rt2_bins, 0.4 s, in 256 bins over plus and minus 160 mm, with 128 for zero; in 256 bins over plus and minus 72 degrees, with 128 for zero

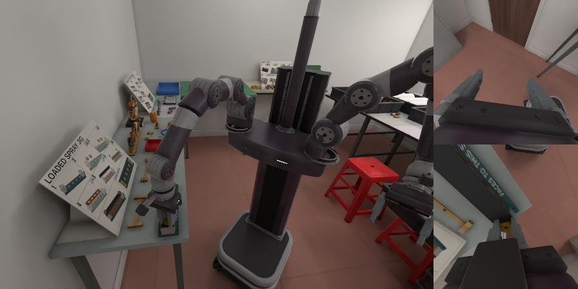R 558 -160 67, 0 0 -100, -27 96 0, 24. L 261 434 182, 73 -13 -67, -29 -95 -13, 94. Base. Camera 860 229 650, -72 -48 -51, -58 82 4

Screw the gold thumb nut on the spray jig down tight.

0 128 128 128 128 128 139 160 128 128 128 128 128 128 0 128 128 128
